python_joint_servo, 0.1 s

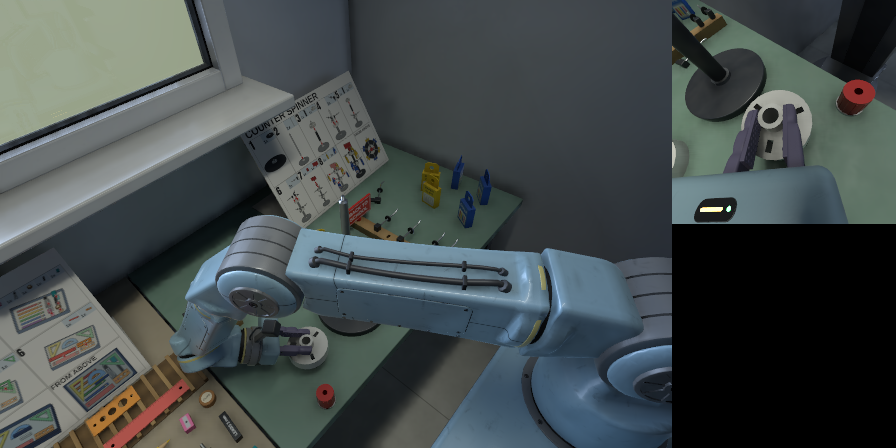R joints -31 81 -4 70 -55 114 -51, 472 155 53, -57 -72 -39, -79 62 0, 26. Torso joints 574. Base. Camera 126 354 738, 54 -49 -69, -73 -68 -8
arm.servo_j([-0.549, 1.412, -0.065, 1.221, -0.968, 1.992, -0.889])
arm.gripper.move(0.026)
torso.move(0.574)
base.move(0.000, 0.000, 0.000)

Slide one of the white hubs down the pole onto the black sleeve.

arm.servo_j([-0.551, 1.376, -0.066, 1.258, -0.966, 1.989, -0.887])
arm.gripper.move(0.000)
